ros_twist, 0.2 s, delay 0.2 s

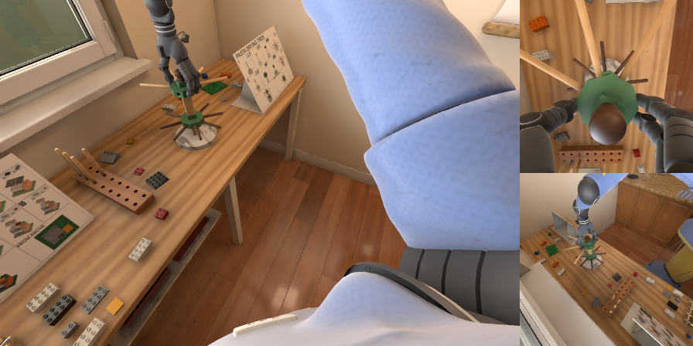R 977 -91 249, 1 0 -100, -83 -56 0, 84, tips 0 -55 177, 15 54 178, -15 48 178. Base. Camera 130 -35 689, 59 -26 -76, -40 -91 0

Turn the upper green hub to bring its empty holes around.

twist: {linear: {x: 0.001, y: -0.005, z: 0.000}, angular: {x: 0.00, y: -0.03, z: 0.88}}
gripper: {position: 0.070}
thumb: {thumb_x: 0.000, thumb_y: 0.000, thumb_z: 0.000}
index: {index_x: 0.000, index_y: 0.000, index_z: 0.000}
middle: {middle_x: 0.000, middle_y: 0.000, middle_z: 0.000}
cmd_vel: {linear: {x: 0.000, y: 0.000}, angular: {z: 0.00}}
